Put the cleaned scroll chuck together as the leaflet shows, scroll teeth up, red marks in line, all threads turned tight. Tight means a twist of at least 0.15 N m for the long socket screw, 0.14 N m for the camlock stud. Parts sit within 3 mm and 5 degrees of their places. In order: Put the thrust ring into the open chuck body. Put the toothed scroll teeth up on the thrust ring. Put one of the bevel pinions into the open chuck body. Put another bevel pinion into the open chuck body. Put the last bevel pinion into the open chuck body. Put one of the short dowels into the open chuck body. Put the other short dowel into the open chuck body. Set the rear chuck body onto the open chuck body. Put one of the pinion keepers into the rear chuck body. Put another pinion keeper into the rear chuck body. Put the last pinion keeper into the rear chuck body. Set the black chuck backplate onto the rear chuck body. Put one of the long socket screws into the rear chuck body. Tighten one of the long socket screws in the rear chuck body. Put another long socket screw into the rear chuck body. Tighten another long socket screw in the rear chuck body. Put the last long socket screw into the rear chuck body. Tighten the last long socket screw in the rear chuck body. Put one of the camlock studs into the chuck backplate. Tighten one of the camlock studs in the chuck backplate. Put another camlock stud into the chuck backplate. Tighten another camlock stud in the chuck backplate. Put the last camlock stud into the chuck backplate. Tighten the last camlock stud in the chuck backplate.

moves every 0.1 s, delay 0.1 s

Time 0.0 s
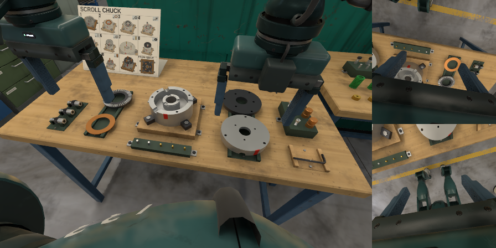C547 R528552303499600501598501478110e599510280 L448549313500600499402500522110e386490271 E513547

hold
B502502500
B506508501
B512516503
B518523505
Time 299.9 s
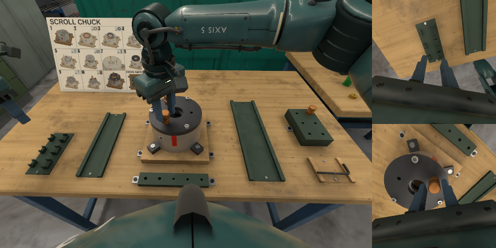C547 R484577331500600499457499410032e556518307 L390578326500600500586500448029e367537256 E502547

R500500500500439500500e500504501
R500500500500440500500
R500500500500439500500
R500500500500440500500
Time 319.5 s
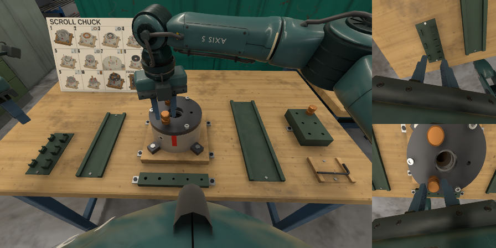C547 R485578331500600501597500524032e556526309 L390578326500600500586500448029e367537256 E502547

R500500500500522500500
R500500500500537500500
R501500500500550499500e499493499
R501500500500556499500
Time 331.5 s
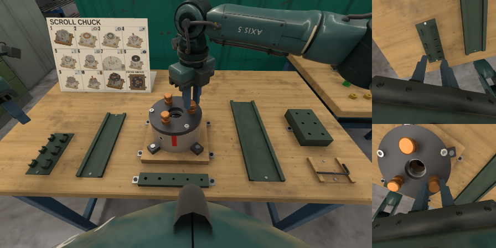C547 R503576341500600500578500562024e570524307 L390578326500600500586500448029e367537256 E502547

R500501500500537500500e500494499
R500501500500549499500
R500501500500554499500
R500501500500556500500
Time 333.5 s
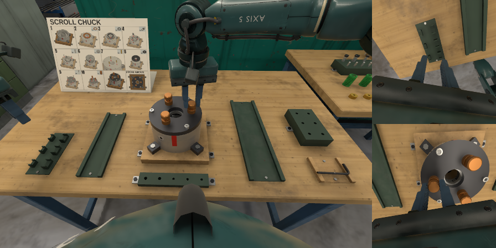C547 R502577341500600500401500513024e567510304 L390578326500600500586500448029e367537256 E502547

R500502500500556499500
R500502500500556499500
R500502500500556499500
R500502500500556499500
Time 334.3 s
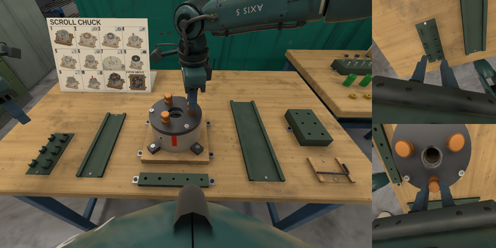C547 R503577341500600500505500600024e564503302 L390578326500600500586500448029e367537256 E502547

hold
hold
R500500500500500500500
hold
hold
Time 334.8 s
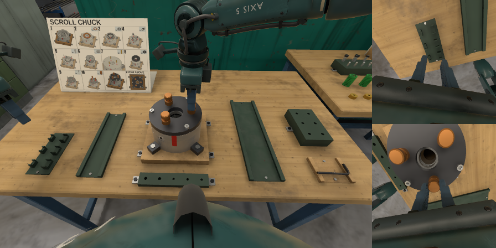C547 R503577341500600501510499599024e564502302 L390578326500600500586500448029e367537256 E502547

hold
R500501500499489500510
R500502500499477500508
R500502500500461500500
R500500500500448500500
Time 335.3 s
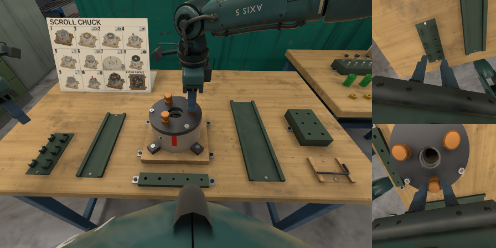C547 R503577341500600500488500599032e564505302 L390578326500600500586500448029e367537256 E502547

R500500500500441501500
R500500500500440501500
R500500500500439500500
R500500500500440500500
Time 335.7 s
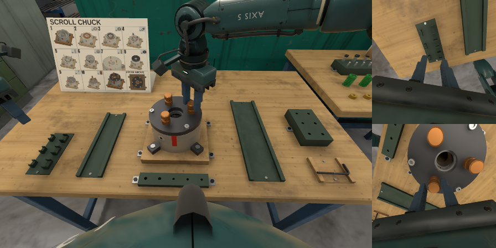C547 R502577341500600500411500546032e567510304 L390578326500600500586500448029e367537256 E502547

R500500500500440500500
R500500500500440501500
R500500500499440501500e501506502
R500500500499440500500
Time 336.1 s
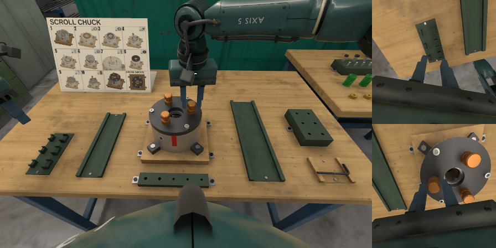C547 R502577341500600500408500461032e568514305 L390578326500600500586500448029e367537256 E502547

R500500500500439500500
R500500500500440501500
R500500500500440501500
R500500500500439500500
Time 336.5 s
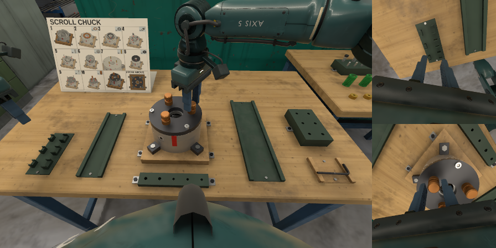C547 R502577341500600500461500408032e569517306 L390578326500600500586500448029e367537256 E502547

R500500500500439500500
R500500500499440500500
R500500500499440501500
R500500500500439501500e501504501
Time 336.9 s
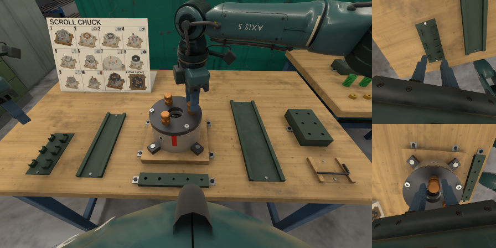C547 R502577341500600500556500417032e569521307 L390578326500600500586500448029e367537256 E502547

R500500500500439500500
R500500500500439500500
R500500500499440500500
R500500500499440501500
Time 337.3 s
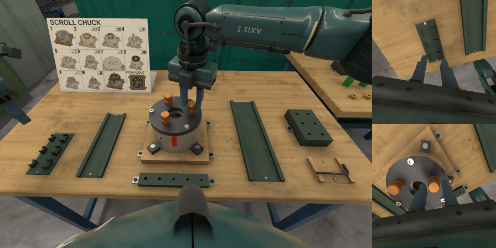C547 R503577341500600500598500481032e570523307 L390578326500600500586500448029e367537256 E502547

R500500500500439501500
R500500500500443500500
R500500500500464500500
R500500500500486500500
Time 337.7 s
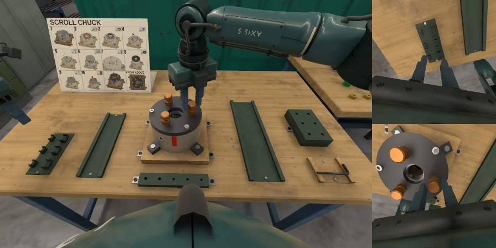C547 R502577341500600500581500559032e570525308 L390578326500600500586500448029e367537256 E502547

R500500500
hold
R500500500500502500481
R500500500500510500500
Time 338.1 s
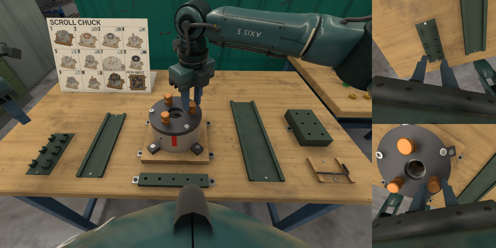C547 R503577341500600500578500563031e570525308 L390578326500600500586500448029e367537256 E502547

R500500500500521500500e500495499
R500500500500538500500
R500500500500553499500
R500500500500560499500
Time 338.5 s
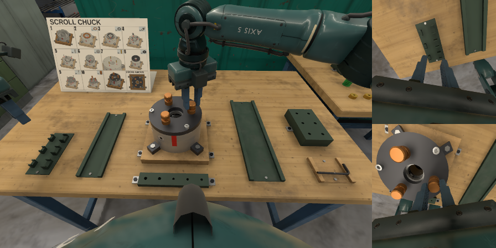C547 R503577341500600500599500516024e570523307 L390578326500600500586500448029e367537256 E502547

R500500500500560499500
R500500500501560499500
R500500500501561499500e499493499
R500500500500561499500
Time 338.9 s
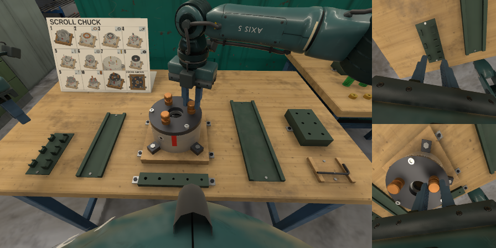C547 R502577341500600500582500443024e570521307 L390578326500600500586500448029e367537256 E502547

R500500500500561499500
R500500500500561499500e498490498
R500500500500561499500
R500500500500560499500
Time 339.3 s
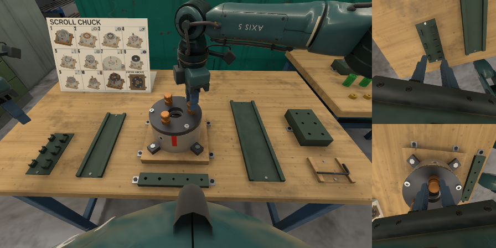C547 R502577341500600500507500400024e569518306 L390578326500600500586500448029e367537256 E502547

R500500500500560499500
R500500500500561500500
R500500500500561500500
R500500500500560499500
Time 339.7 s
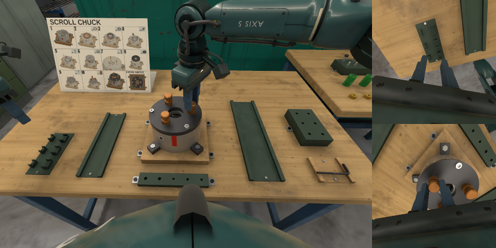C547 R502577341499600500427500431024e569515306 L390578326500600500586500448029e367537256 E502547

R500500500500561499500e496488497
R500500499500561499500
R500500499500561499500
R500500499500560499500
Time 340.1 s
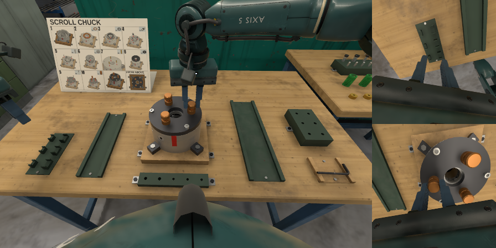C547 R503577341499600500403499525024e568511304 L390578326500600500586500448029e367537256 E502547

R500500499500560499500
R500500500500561499500
R500500500499560499500
R500500500499560499500
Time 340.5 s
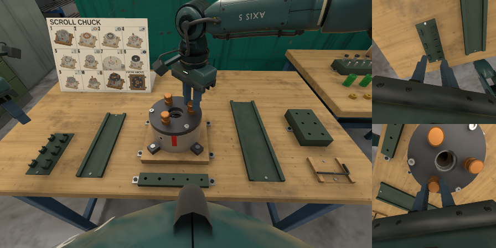C547 R502577341499600501448499585024e566507303 L390578326500600500586500448029e367537256 E502547

R500500500499557499500e491487495
R500500500500536499500
hold
hold
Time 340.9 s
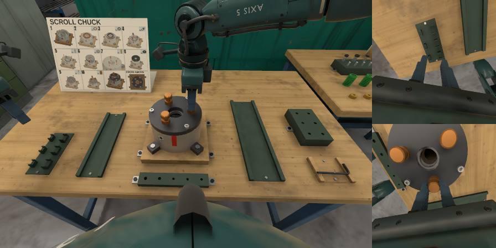C547 R503577341500600500510500599024e564503302 L390578326500600500586500448029e367537256 E502547

R500500500500500500500
R500500500500499500510
R500500500500490500508
R500500500500479500500
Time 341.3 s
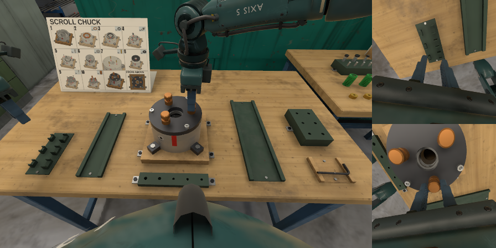C547 R502577341500600500500500600032e564503302 L390578326500600500586500448029e367537256 E502547

R500500500499462500500
R500500500499448500500
R500500500500441500500
R500500500500439501500
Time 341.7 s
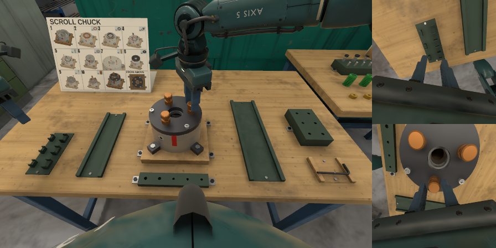C547 R502577341500600500432500573032e566508303 L390578326500600500586500448029e367537256 E502547

R500500500500439501500
R500500500500440500500
R500500500500440500500
R500500500500440501500
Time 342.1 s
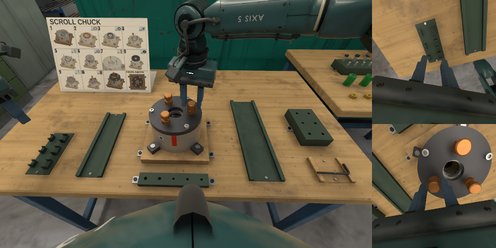C547 R503577341500600500400500494032e568512305 L390578326500600500586500448029e367537256 E502547

R500500500500439501500e503506502
R500500499500440500500
R500500500500440500500
R500500500499440500500
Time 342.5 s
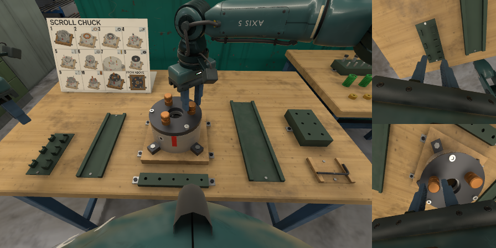C547 R502577341500600500433500426032e569516306 L390578326500600500586500448029e367537256 E502547

R500500501499439501500
R500500500500440501500
R500500500500440501500
R500500500500440500500
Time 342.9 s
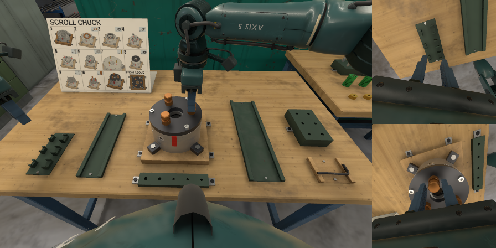C547 R503577341500600500516500401032e570520307 L390578326500600500586500448029e367537256 E502547

R500500500500440500500e499504501
R500500500500440500500
R500500500500440500500
R500500500499440501500
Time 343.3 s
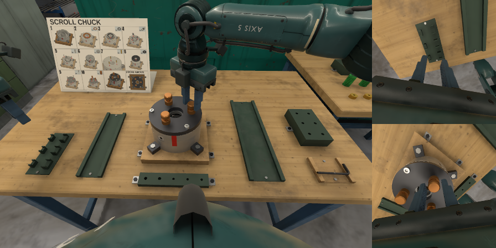C547 R503577341500600500591500459032e570522307 L390578326500600500586500448029e367537256 E502547

R500500500499440500500
R500500500500439500500
R500500500500440500500
R500500500499444501500e500500500
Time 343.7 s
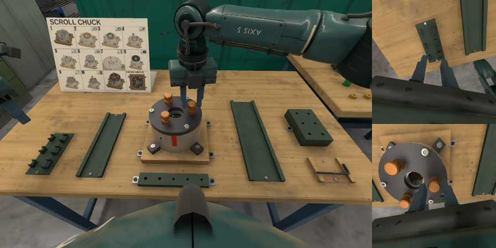C547 R503577341500600500594500535032e570524307 L390578326500600500586500448029e367537256 E502547

R500500500499464500500
R500500500500486500500
hold
R500500500
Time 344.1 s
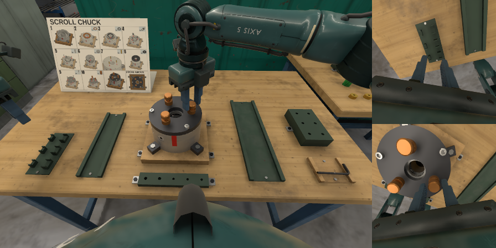C547 R503577341500600500578500563032e570524307 L390578326500600500586500448029e367537256 E502547

R500500500500502500481
R500500500500510500500
R500500500500521500500
R500500500500538500500
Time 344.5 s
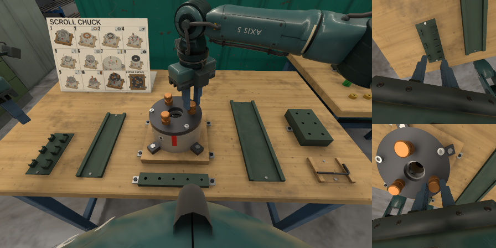C547 R503577341500600500587500550024e570524307 L390578326500600500586500448029e367537256 E502547

R500500500501552499500
R500500500501558499500
R500500500500560499500
R500500500500560499500
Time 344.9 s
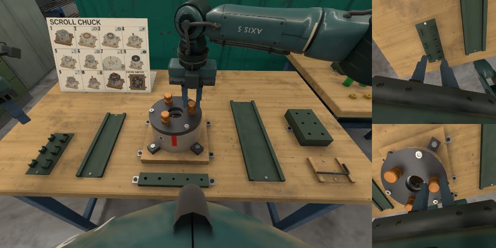C547 R503577341500600500596500472024e570522307 L390578326500600500586500448029e367537256 E502547

R500500500500561499500
R500500500500561499500
R500500500500561499500e499491498
R500500500500561499500
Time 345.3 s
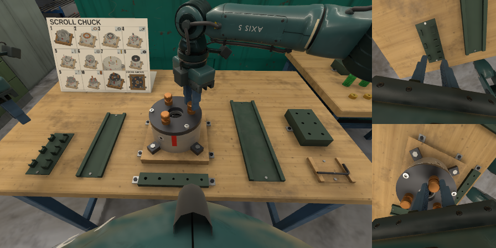C547 R502577341499600500528500404024e570520307 L390578326500600500586500448029e367537256 E502547

R500500500500561499500
R500500500500561499500
R500500500500561499500
R500500500500560499500
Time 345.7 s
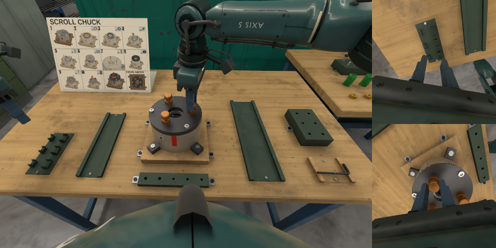C547 R502577341500600500453500412024e569517306 L390578326500600500586500448029e367537256 E502547

R500500500500561499500e498489497
R500500500500560499500
R500500500501560499500
R500500500501561499500
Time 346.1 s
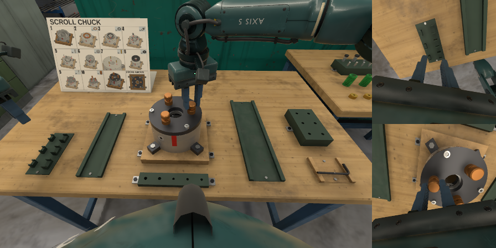C547 R502577341499600500400499492024e568513305 L390578326500600500586500448029e367537256 E502547

R500500499500561499500
R500500499500560499500
R500500499500560499500
R500500499500560499500e493486496
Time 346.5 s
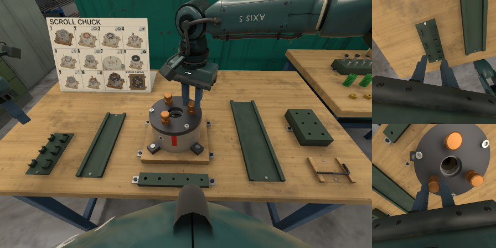C547 R502577341499600501423499563024e567510304 L390578326500600500586500448029e367537256 E502547

R500500500499561499500
R500500500499561499500
R500500500500556499500
R500500500500536499500
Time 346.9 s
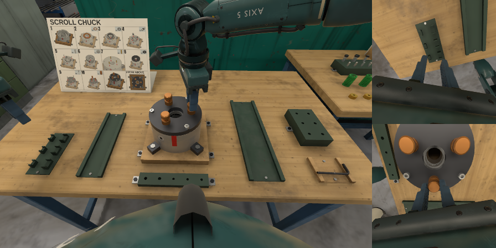C547 R503577341500600501499499600024e564504302 L390578326500600500586500448029e367537256 E502547

R500500500500513500500
R500500500500503500500
hold
hold
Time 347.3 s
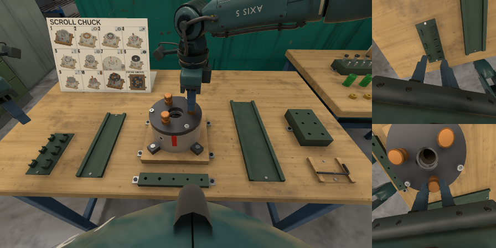C547 R503577341500600500511500599024e564504302 L390578326500600500586500448029e367537256 E502547

R500500500500490500510
R500500500499478500508
R500500500499461500500
R500500500500447501500
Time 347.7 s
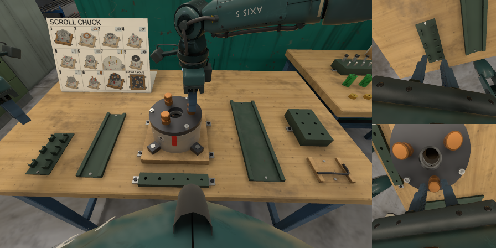C547 R502577341500600500479500598032e565506303 L390578326500600500586500448029e367537256 E502547

R500500500500441501500
R500500500500440500500
R500500500500439500500
R500501500500439500500
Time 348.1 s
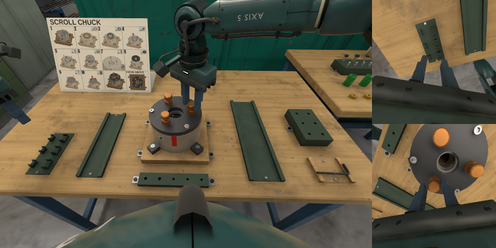C547 R503577341500600500407500537032e567511304 L390578326500600500586500448029e367537256 E502547

R500500500500439501500
R500500500500440501500e502507502
R500500500500440500500
R500500500500440500500
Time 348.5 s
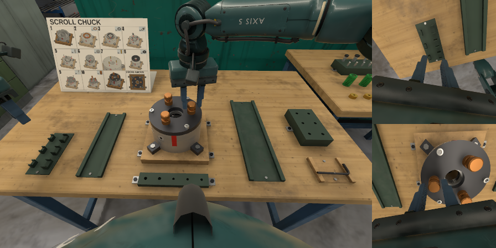C547 R502577341500600500413500452032e568514305 L390578326500600500586500448029e367537256 E502547

R500500500499439500500
R500500500499439501500
R500500500500439501500
R500500500500440501500
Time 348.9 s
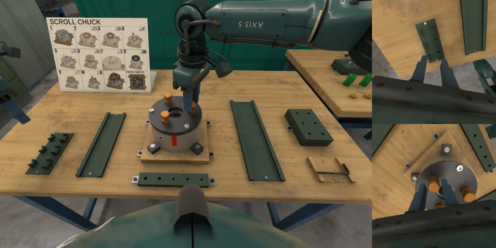C547 R503577341499600500483500401032e569518306 L390578326500600500586500448029e367537256 E502547

R500500500500440500500e500504501
R500500500500440500500
R500500500500439500500
R500501500499439500500
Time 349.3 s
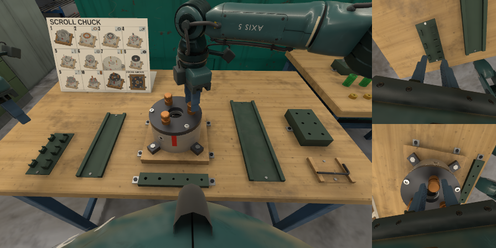C547 R503577341500600500565500424032e570521307 L390578326500600500586500448029e367537256 E502547

R500500500499440500500
R499500500500439501500
R500500500500439501500
R501500500500439500500e501502500
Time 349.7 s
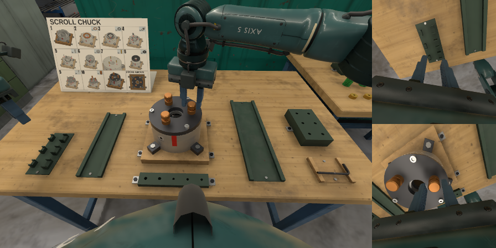C547 R503577341500600500600500493032e570524307 L390578326500600500586500448029e367537256 E502547

R500500500500440500500
R499500500499443500500
R500501500499464500500
R500501500500487500500
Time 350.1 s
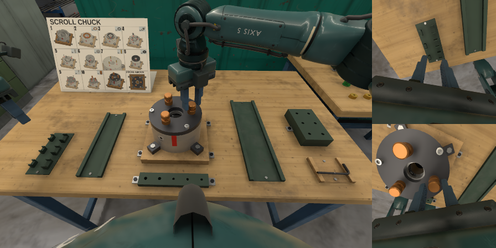C547 R503577341500600500577500563032e570525308 L390578326500600500586500448029e367537256 E502547

hold
hold
R500499500500510500481
R500499500500522500500
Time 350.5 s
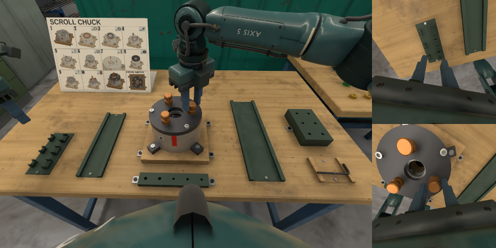C547 R502577341500600500580500560027e570525307 L390578326500600500586500448029e367537256 E502547

R500500500500538500500
R500500500500552500500
R500500500500559499500e499493499
R500500500500560499500
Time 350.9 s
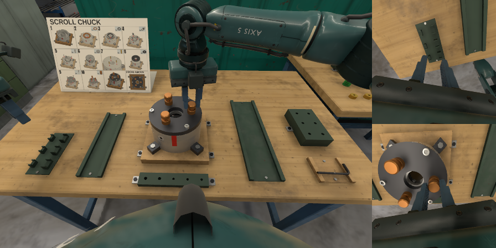C547 R503577341500600500600500495024e570523307 L390578326500600500586500448029e367537256 E502547

R500500500501561499500
R500500500501561499500
R500500500500561499500
R500500500500561499500
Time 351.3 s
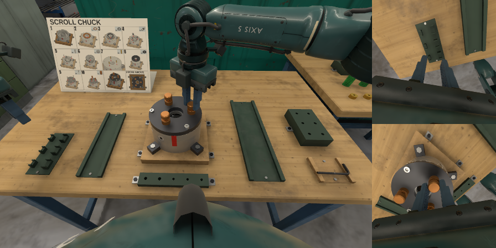C547 R503577341500600500550500413024e570521307 L390578326500600500586500448029e367537256 E502547

R500500500500560499500e499491498
R500500500500561499500
R500500500500561499500
R500500500500561499500
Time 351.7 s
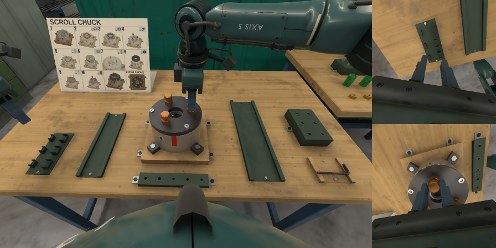C547 R503577341500600500464500407024e569518306 L390578326500600500586500448029e367537256 E502547

R500500500500561500500
R500500500500560500500
R500500500500561499500e497488497
R500500500500560499500
